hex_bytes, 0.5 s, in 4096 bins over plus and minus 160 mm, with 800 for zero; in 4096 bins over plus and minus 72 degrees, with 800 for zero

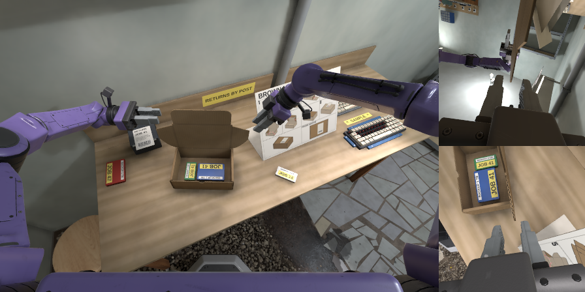R 134 508 448, -50 86 1, 3 0 100, 27. L -216 478 460, 100 0 -3, 3 1 100, 26. Base. Head 0 55. Camera 1498, 0 82 57, 100 0 0

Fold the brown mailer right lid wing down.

7F1811A018067FE7FFFEE7F87E9A067FA7FF800FF5800800800800800
